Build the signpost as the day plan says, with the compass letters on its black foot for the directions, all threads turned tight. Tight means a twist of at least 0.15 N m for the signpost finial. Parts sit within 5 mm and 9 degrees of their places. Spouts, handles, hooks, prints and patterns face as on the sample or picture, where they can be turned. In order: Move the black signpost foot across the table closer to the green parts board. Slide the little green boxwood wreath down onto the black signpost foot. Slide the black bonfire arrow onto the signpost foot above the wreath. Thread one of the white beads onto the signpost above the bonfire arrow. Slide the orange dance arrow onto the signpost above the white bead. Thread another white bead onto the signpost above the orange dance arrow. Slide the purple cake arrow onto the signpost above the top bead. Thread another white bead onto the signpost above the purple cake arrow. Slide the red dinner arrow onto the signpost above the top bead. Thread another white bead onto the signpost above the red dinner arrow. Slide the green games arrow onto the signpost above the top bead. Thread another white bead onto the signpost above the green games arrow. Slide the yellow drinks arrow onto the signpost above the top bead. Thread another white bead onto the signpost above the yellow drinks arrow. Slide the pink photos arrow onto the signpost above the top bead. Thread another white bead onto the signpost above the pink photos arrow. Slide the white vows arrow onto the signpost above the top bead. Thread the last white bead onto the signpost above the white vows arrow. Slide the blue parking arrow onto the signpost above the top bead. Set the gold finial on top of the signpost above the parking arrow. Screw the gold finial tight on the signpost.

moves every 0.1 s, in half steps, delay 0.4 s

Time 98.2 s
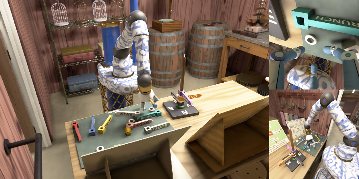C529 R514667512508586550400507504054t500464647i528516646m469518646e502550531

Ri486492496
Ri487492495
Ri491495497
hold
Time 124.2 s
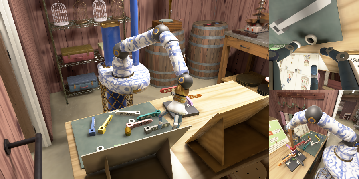C529 R538668450470587461585505447062t500445646i519511648m465520647e534571539

hold
hold
R500526500
R500552500
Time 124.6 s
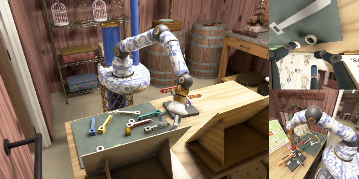C529 R538668450470587461585505447052t500444646i504502644m465520647e534571539

R499554498
R500538500
R500520500
hold
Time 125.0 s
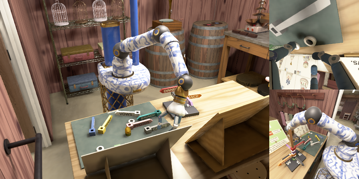C529 R538673450470587461585506447051t500444646i503501643m465520647e535574538

hold
Ri501502501
Rt500512500i501501501
Ri502501501
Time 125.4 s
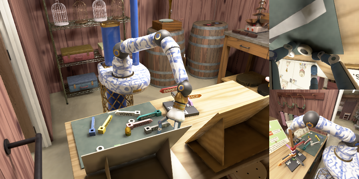C529 R539678450470587461585505447050t500444646i501501642m465520647e536577537

Rt500512500i503502502
Rt500512500
Rt500512499i503501502
Rt500513498
Rt500514498i503498502
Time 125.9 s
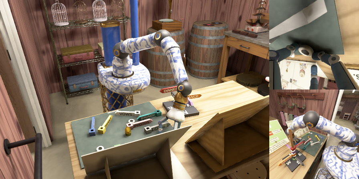C529 R538678450470587461585506447045t500452647i502502643m465520647e536577537

Rt500514497i504496501
Rt500514497i504495501
Rt500514497i503494500
hold
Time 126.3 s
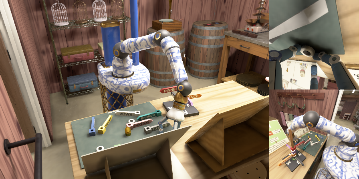C529 R538678450470587461585506447042t500458647i502504643m465520647e536577537

hold
R502502499t500507499i502496500
R502500499
R502496499
R503488500
R501468502i500495499
R500444500499504498500t500506499
R500424503499522486500
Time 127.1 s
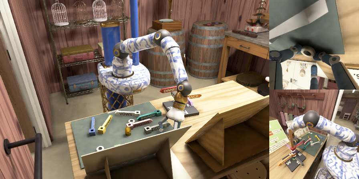C529 R538678450470587461585506447042t500458647i502504643m465520647e536577537

R501412507497544471500
R502408512498558463500
R504410517499564462500
R505412522501568463500
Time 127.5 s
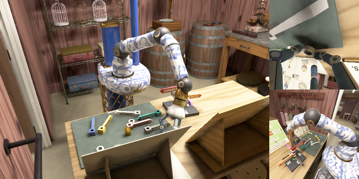C529 R539670450470587461583504445043t500459647i504506645m465520647e534570539

R508412525504570463500
R509412529505572465500
R508416532507572468500
R511416535509574470500
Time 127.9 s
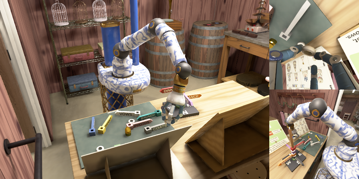C529 R540651453479593471553485416043t500459647i504506645m465520647e527558542

R512418539513574471500
R513420544515574474500e487478519
R513422547517576476500
R517426548519574479500
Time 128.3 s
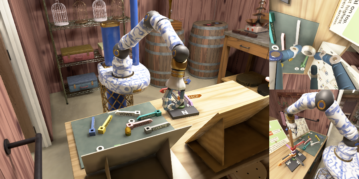C529 R541633460491598482500482402043t500459647i504506645m465520647e521550545

R516428551522574482500
R517432556524574485500
R518434560525574487500
R518438563527572488500
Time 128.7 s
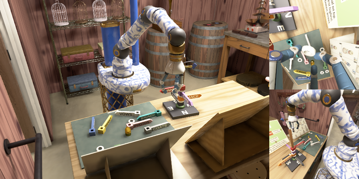C529 R545617469503600495448497415043t500459647i504506645m465520647e517545550

R519442564529572491500
R522446567533572493500
R522452570535570495500
R523460575537570498500
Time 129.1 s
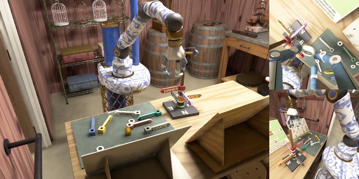C529 R548602481514599507413516454043t500459647i504506645m465520647e514540555

R524466579538570499500
R526474582541568503500e483480542
R524482579539564504500
R521492563534550503500
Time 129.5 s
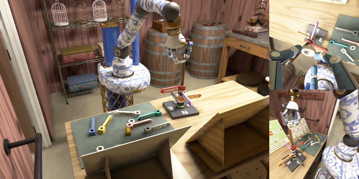C529 R553591496526595519403525507043t500459647i504506645m465520647e510535561

R514498545525536502500
R508502525515520503500
hold
hold
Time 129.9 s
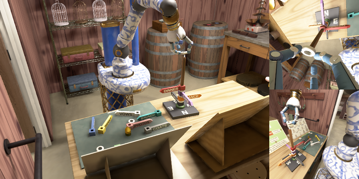C529 R558587513536588531418514556043t500459647i504506645m465520647e505531570

hold
hold
R503510497505500503500
R505522496511500507500
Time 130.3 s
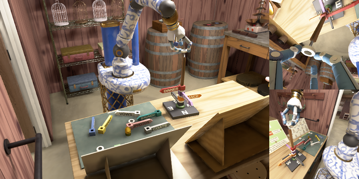C529 R560587518539586534426507567043t500459647i504506645m465520647e504530571

R505530496509500505500
R502532499
R498530501
R498526501
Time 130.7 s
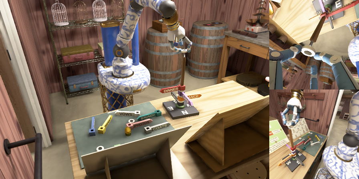C529 R560587518538585535426505567043t500459647i504506645m465520647e505531570

R500526500
R499530498
R499550498
R500570500e525514495
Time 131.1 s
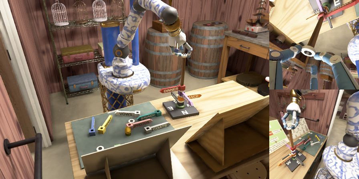C529 R560594517536585539426501567043t500459647i504506645m465520647e509533568

R501586502
R501592502
R497594500
R499592498
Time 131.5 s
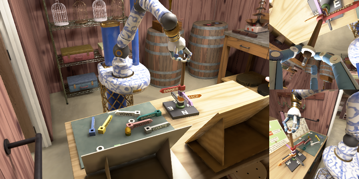C529 R560603517536585539426501567043t500459647i504506645m465520647e512535568

R500580500
R500566500
R498546501
R500530500
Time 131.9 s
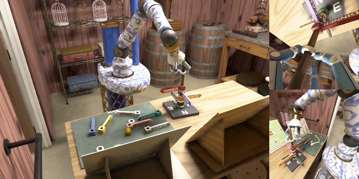C529 R560622517536585539426501567043t500459647i504506645m465520647e518539564

R500514500
hold
hold
hold
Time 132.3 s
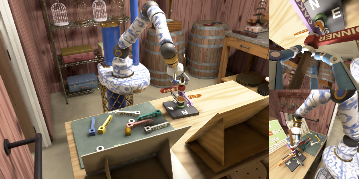C529 R561635517536585539426501567043t500459647i504506645m465520647e522543562

Rt500491501i502501500m501500500
hold
Rt500491501
Rt500493500i503501500
Rt500495499
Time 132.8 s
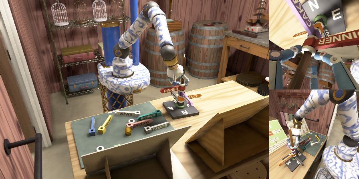C529 R561636517536585539426501567043t500459647i504506645m465520647e522543562

Ri502501500
Ri503501500
Ri503500500
Ri503500500
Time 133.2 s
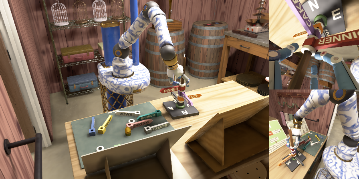C529 R561636517536585539426501567052t500448648i506507645m465520647e522543562

Ri503500500
Ri503500500
Ri503500500
R497498497i513505502
R489486486i513504502e502502496
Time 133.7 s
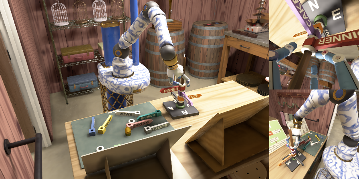C529 R561636517536585539426501567055t500446647i510507645m466520647e522543562

R479472471501498502500i514506502
R460464455498486501500i505503501
R444468442497470503500i500501500
R431486432495450504500
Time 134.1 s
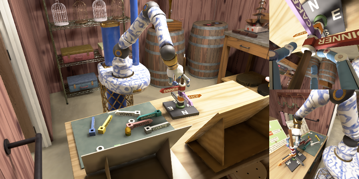C529 R560635516536585539426501567062t500446647i520511646m466520647e522543562

R426506426494434502500i498500500
R428520425494428502500
R426526423491424502500i499500500
R429530424490424500500e504554439
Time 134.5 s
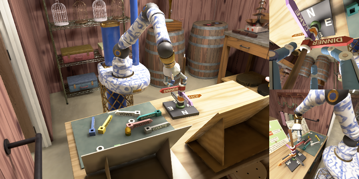C529 R549629505526586543414501550066t500446647i524513647m466520647e521546553

R433532425492426499500
R432534424492424499500
R432534424490424498500
R432534424492424496500
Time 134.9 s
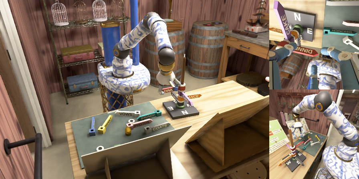C529 R533634489502589545400502500065t500446647i523513647m466520647e522557538

R435536424492424496500
R435538424492426494500
R435538424494424492500
R433538425494424492500
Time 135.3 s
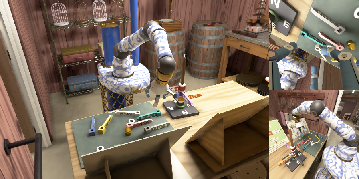C529 R519642473481592535415503448065t500446647i523513647m466520647e520565529

R436540426494424492500
R435542424495424491500
R433544425496424493500
R433544425498424491500
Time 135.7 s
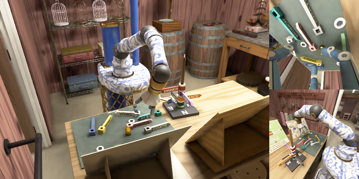C529 R505650456471594518454503412065t500446647i523513647m466520647e515569523

R438542432498428491500e455516470
R449536444499444493500
R464526460498462494500
R481514477497480497500
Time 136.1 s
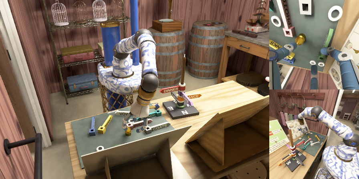C529 R491659440472596501506503400065t500446647i523513647m466520647e506571516

hold
hold
hold
Rt500511500
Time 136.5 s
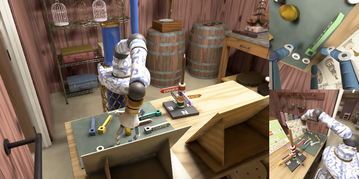C529 R483665431476597493535502407065t500446647i523513647m466520647e499575511

Rt500523501
Rt500522500
Rt500519499
hold
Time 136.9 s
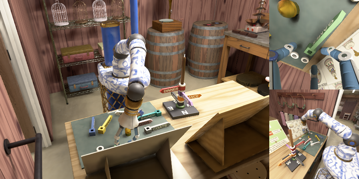C529 R483665431476597492536501407063t500448647i523513647m466520647e499575511

hold
hold
hold
hold
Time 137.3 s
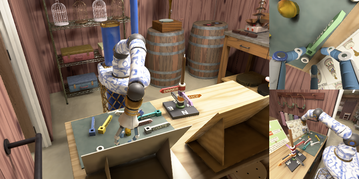C529 R483665431476597492536501407046t500473647i523513647m466520647e499575511

R500528500
R500552500
R500556500
R500538500
R500520503
hold
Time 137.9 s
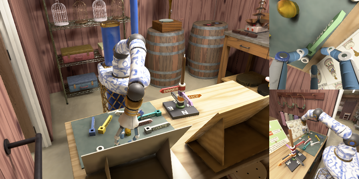C529 R483668431476597492536501407045t500475646i523513647m466520647e499578510

R500500500
hold
R500500500t500505501i496498501m506496500
hold
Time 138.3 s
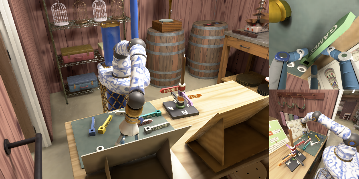C529 R483675431476597492535501407045t500475646i523513647m466520647e500580509

Rt500505501m506496500
Rt500505501i496497500m506497500
Rt500505501i495497500
Rt500506500i495497499
Rt500507499i494497499m502498500
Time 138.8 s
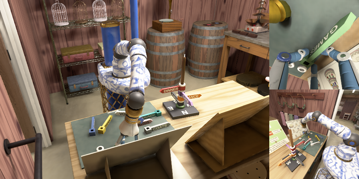C529 R483675431476597492536501407037t500479647i520512648m470517647e500580509

Rt500509498i494496498m503497499
Rt500510497i494494497m504495498
Rt500512495i494492496m504494498
Rt500514493i495490496m504493497
